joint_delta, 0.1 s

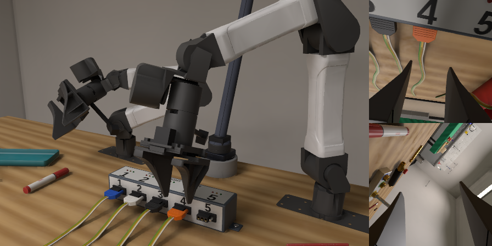R joints -50 -71 164 23 37 18, 266 -320 925, 96 10 -27, 9 78 62, 75. L joints 42 4 109 52 105 45, 309 95 881, 36 3 -93, -8 100 0, 48. Camera 763 440 1163, -78 -57 -25, -59 81 0

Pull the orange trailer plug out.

L507534486505485523500
